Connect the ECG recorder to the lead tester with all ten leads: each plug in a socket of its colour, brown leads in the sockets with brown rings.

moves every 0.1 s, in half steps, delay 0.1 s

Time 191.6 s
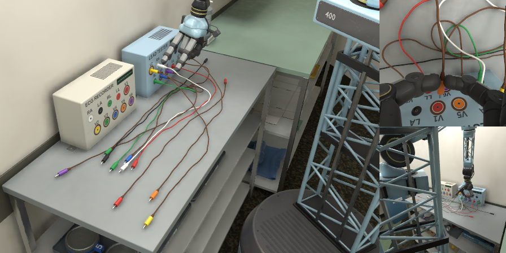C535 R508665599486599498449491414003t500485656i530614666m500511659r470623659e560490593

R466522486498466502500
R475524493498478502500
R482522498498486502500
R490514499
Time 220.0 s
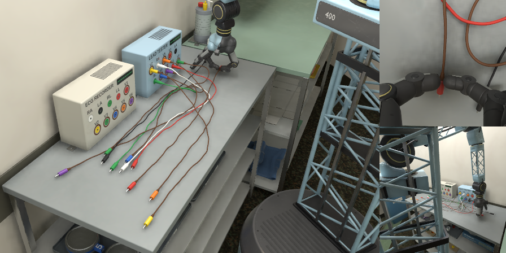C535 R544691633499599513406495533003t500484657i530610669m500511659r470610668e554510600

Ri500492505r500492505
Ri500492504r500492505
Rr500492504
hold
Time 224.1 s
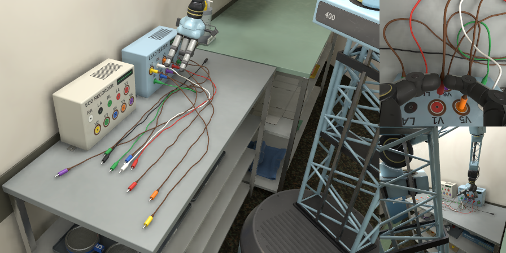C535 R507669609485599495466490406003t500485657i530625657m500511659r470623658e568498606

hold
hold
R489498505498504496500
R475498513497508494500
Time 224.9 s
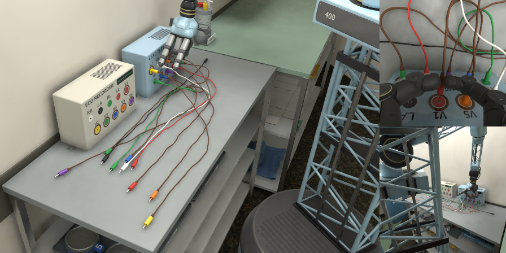C535 R502670611489599493464489407003t500485657i530625657m500511659r470623658e566502607

R481498506502500502500
R483496506502500504500
R487496506
Rr500504496
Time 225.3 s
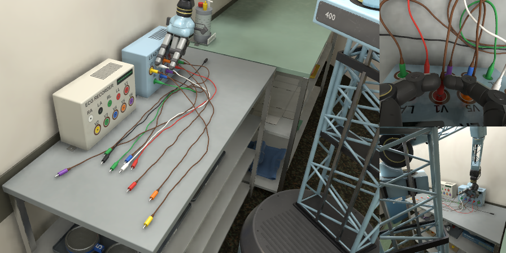C535 R499670613488599494464490407003t500485657i530625657m500511659r470623658e565503607

Rr500507493
hold
Rr500507493
hold
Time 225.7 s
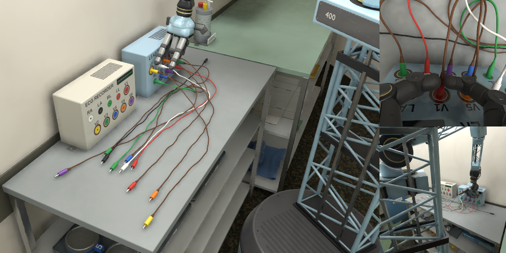C535 R498670613487599494464490407003t500485657i530625657m500511659r470627655e565503607

R490498503501500504500r500503497
R485496506503498506500
R481496508503498506500
R477494509503498506500
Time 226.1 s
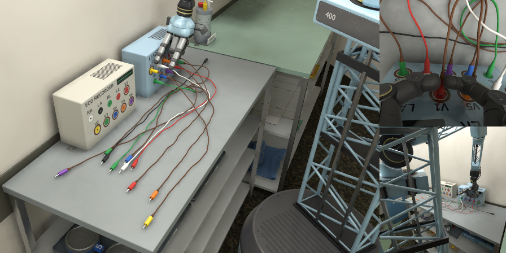C535 R498670613486599495465490407003t500485657i530625657m500511659r470631651e566502607

R479494509501498504500r500495505
R481494506r500494505
hold
Rr500494505
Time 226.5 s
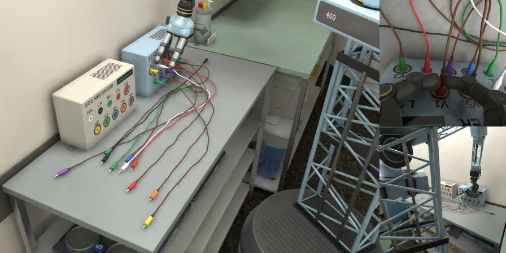C535 R497669614483598495467490406003t500484658i530625657m500511659r470627655e566503608

Rr500495504
R487496506t500506497i500501499m500491496r500498502
R492496503t500500499i500501500m500499500r500501499
R498496500t500499500m500501500
R500496498r500501499
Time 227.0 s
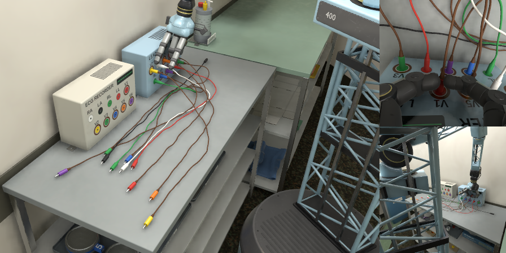C535 R497669614483598495468490406004t500484658i530624657m500511660r470625656e566503608

R502496498t500499500i500501499m500501500
R502494498t500499500m500501500
R504490498t500495500m500505500
R508482497t500494499m500506500r500500501
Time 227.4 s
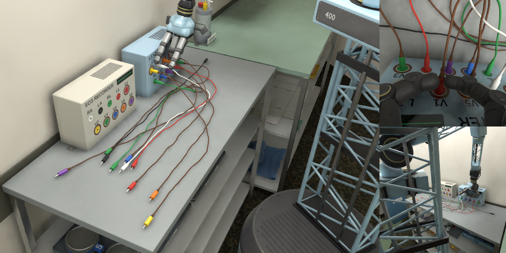C535 R497669614483598495467490406007t500482658i530623659m500512660r470625656e566501607

R518476498500506500500t500497499r500499502
R531474502500512500500r500499501
R546474510500520500500t500501500
R565480522500532498500i500502498
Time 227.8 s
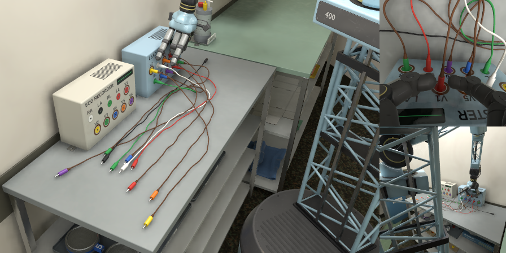C535 R501664614483598496462490408017t500478657i530623659m500518660r470624657e569494605

R583486534500542498500
R594494544500550498500
R598500556502554498500i500503497
R597508562502558498500
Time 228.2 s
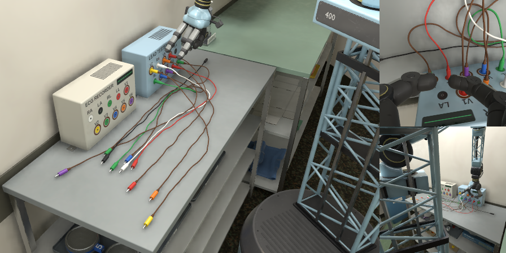C535 R516661620483598501439490421016t500479658i530622659m500518660r470625657e573489604

R587514568501558496500
R580520573499556496500
R566526576499556496500
R552532578501556496500
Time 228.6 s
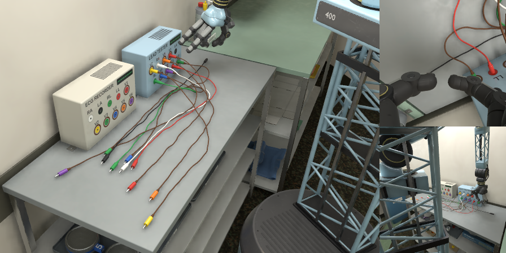C535 R534664633486599507413491452016t500479658i530622659m500518660r470625657e576488606

R527536573501556496500
R505538570501556496500
R484540565501554496500
R464538553500552498500
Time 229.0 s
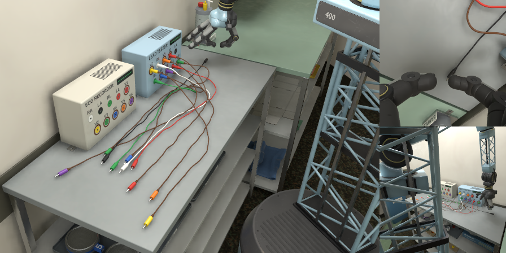C535 R541672651493599512400493495016t500479658i530622659m500518660r470625657e571498609

R450534539500546498500
R449526527502538498500
R458522515502528498500
R471516508502520500500
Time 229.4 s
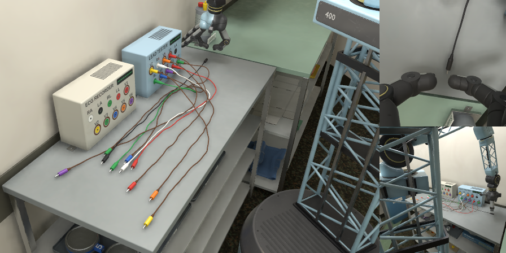C535 R532678659498599513404495527016t500479658i530622659m500518660r470625657e560508605

R482510504500512500500
hold
hold
R500500500
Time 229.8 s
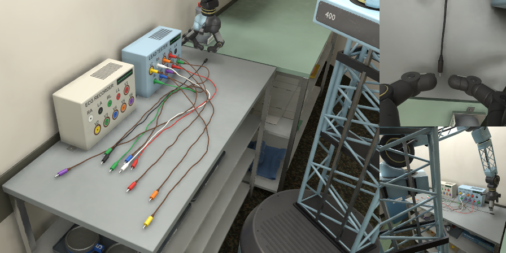C535 R529680660500599513406495534016t500479658i530622659m500518660r470625657e557510604

hold
R502510500502498500500
R502528500502494500500
R504546498500490500500
